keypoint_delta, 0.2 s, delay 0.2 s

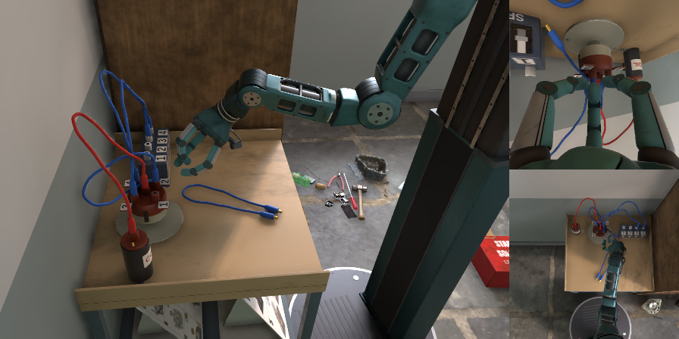R -141 572 742, -64 62 -46, 17 -46 -87, 21, tips 0 -19 150, 21 12 152, 12 -7 130. Base. Camera 705, 3 62 79, 100 -5 0

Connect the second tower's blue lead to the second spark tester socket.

R507492466520531586513559567t500498501i500500500m500500500 B500500500
